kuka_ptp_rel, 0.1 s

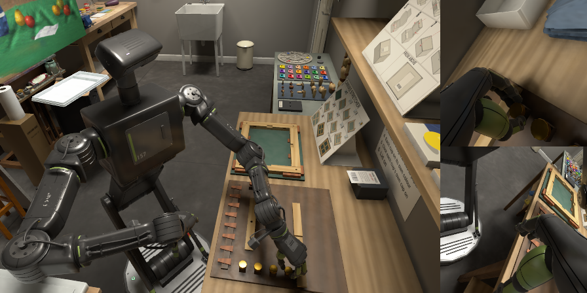R joints 82 45 -90 109 118 -72 -71, 347 -99 154, 0 1 -100, -62 78 0, 96, tips 15 -12 123, 21 106 124, 4 106 125, -13 107 122, -28 104 102. L joints 52 18 -56 74 21 -72 51, 622 108 45, 0 0 -100, -99 -10 0, 20, tips 16 -29 124, 24 -63 125, 6 -65 125, -10 -40 64, -21 -39 59. Torso joints 443. Base. Camera 825 -369 926, -57 54 -61, 70 71 -3

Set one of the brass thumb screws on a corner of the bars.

L: PTP_REL {A1 0.19, A2 0.06, A3 0.10, A4 0.23, A5 0.15, A6 -0.33, A7 -0.09}
L: GRIP(3.9)
L: SET_ring({ring_x 0.0, ring_y 0.0, ring_z -1.7})
L: SET_little({little_x 0.1, little_y 0.0, little_z -1.5})
